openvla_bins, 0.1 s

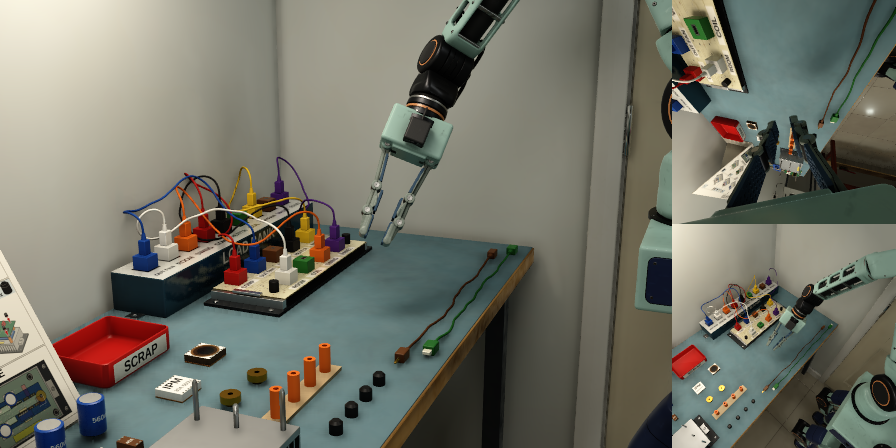R 63 5 1255, -38 91 -19, 93 37 -6, 23. Base. Camera 479, -1 -96 -27

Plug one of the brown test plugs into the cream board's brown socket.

136 143 115 114 141 120 43 128 128 128
